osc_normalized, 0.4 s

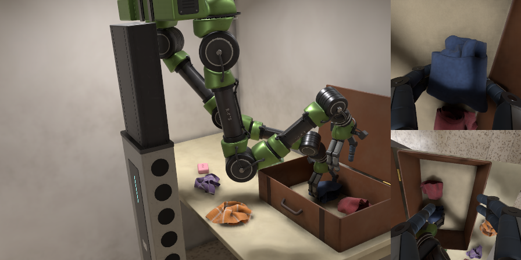R 444 -367 262, 0 0 -100, -98 -21 0, 78, tips 0 -48 146, 12 47 147, -12 47 147. L 551 -166 37, 0 0 -100, 100 0 0, 78, tips 0 49 146, 12 -47 146, -12 -47 147. Base. Camera -477 -1268 815, 38 87 -31, 90 -43 -9

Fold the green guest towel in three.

[0.000, 0.000, 0.000, 0.000, 0.000, 0.000, -0.24, 0.000, 0.000, 0.000, 0.000, 0.000, 0.000, 0.000, 0.000, 0.000, -0.012, 0.001, -0.006, 0.000, 0.000, 0.000, -0.24, 0.000, 0.000, 0.000, 0.000, 0.000, 0.000, 0.000, 0.000, 0.000, 0.000, 0.000, 0.000]
